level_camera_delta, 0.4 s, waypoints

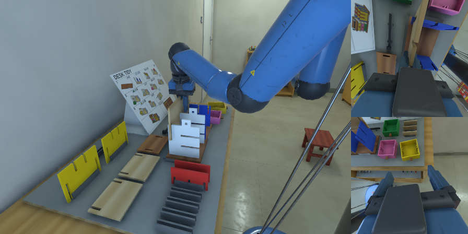R 384 288 990, -76 64 10, 13 -1 99, 94. L 22 306 753, 5 99 16, 95 0 -30, 10. Base. Camera 1267, -1 42 91, 100 4 0

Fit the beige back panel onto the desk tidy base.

R500500500 L500506500500500500490 B500500500
